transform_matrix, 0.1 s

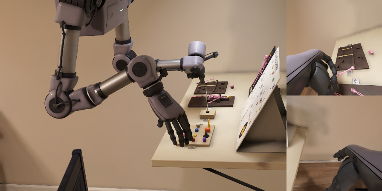R 326 -305 162, -8 23 -97, 84 -50 -19, 96, tips 15 -12 123, 26 105 124, 5 106 125, -16 106 122, -40 102 103. L 300 437 82, 13 16 -98, 47 -88 -8, 0, tips 16 -37 108, 21 -52 110, 5 -45 63, -12 -43 56, -28 -40 51. Base. Camera 628 -1578 724, -28 91 -32, 96 26 -11
right matrix: 0.533 0.842 -0.085 0.326 0.833 -0.505 0.228 -0.305 0.149 -0.192 -0.970 0.162; gripper: 0.096; thumb: 0.015 -0.012 0.123; index: 0.026 0.105 0.124; middle: 0.005 0.106 0.125; ring: -0.016 0.106 0.122; little: -0.040 0.102 0.103
left matrix: 0.871 0.474 0.130 0.300 0.454 -0.877 0.159 0.437 0.190 -0.079 -0.979 0.082; gripper: 0.000; thumb: 0.016 -0.037 0.108; index: 0.021 -0.052 0.110; middle: 0.005 -0.045 0.063; ring: -0.012 -0.043 0.056; little: -0.028 -0.040 0.051
base: 0.000 0.000 0.000

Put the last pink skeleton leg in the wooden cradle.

right matrix: 0.533 0.842 -0.084 0.326 0.832 -0.505 0.229 -0.305 0.150 -0.192 -0.970 0.162
left matrix: 0.903 0.420 0.090 0.291 0.412 -0.906 0.099 0.402 0.123 -0.052 -0.991 0.076; thumb: 0.017 -0.043 0.106; index: 0.021 -0.047 0.107
